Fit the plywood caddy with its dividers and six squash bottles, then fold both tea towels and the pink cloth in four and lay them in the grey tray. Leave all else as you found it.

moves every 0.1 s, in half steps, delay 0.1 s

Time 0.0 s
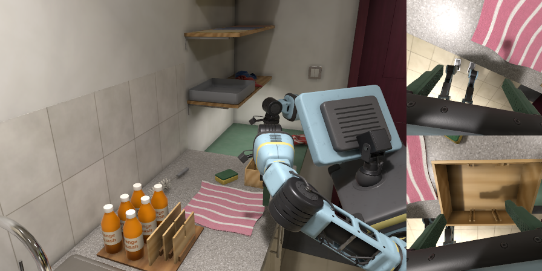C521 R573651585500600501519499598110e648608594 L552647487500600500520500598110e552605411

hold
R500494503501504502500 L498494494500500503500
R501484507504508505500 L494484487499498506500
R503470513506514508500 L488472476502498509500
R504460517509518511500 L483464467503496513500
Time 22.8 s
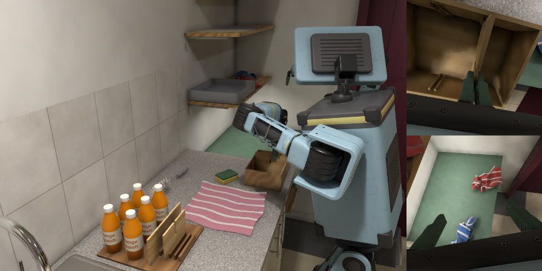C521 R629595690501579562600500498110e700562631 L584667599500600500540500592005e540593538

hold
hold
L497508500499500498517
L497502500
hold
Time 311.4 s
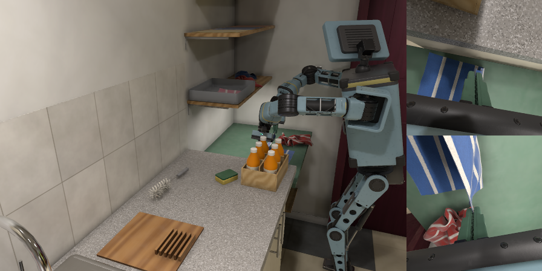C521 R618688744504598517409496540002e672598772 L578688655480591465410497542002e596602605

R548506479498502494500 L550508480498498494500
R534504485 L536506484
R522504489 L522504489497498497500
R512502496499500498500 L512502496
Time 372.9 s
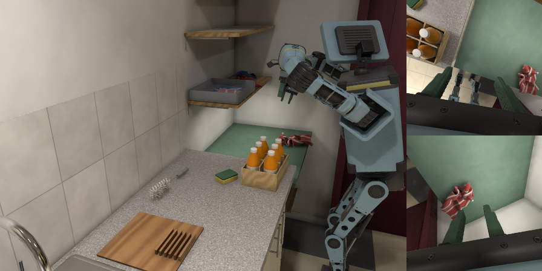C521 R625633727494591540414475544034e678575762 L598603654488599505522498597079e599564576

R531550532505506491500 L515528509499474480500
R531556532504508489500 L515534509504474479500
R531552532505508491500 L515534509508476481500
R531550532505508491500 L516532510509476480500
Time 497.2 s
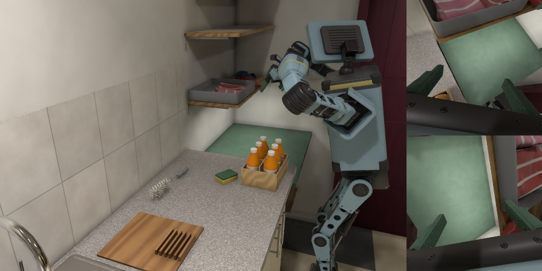C521 R599599708452585522423447535110e659571762 L583592646470577557589500547110e589577543

hold
hold
hold
hold
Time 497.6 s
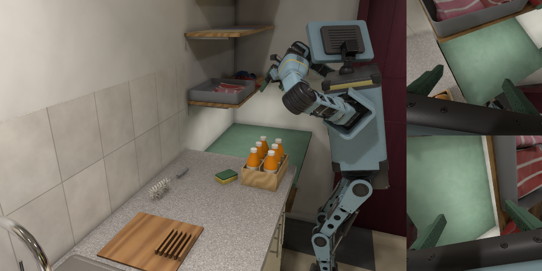C521 R599599708452585522422447535110e659571762 L583592646470577557589500547110e589577543

hold
hold
hold
hold
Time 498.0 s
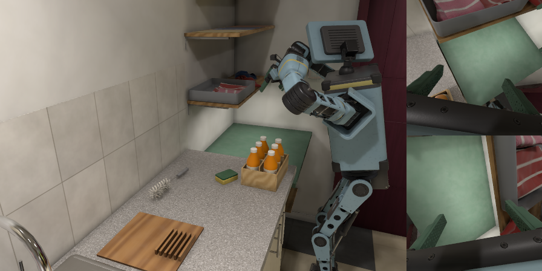C521 R599599708452585522422447535110e659571762 L583592646470577557589500547110e589577543

done
